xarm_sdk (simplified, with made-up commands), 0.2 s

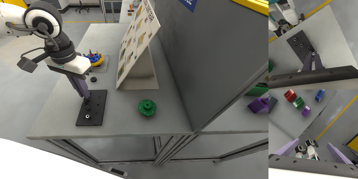R 310 -340 230, 0 0 -100, -64 -77 0, 128. L 359 282 37, 0 0 -100, 10 100 0, 11. Base. Head 15 49. Camera 145 21 386, 63 17 -76, 27 -96 0
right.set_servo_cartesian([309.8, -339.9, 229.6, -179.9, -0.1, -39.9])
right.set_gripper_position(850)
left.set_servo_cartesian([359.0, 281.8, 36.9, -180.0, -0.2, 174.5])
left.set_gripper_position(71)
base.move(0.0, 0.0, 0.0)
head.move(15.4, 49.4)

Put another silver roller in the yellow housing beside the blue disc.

right.set_servo_cartesian([309.8, -339.8, 229.3, -179.9, -0.1, -39.9])
left.set_servo_cartesian([361.1, 282.3, 56.7, -180.0, -0.1, 174.5])
left.set_gripper_position(0)
base.move(-0.1, 0.1, 0.0)
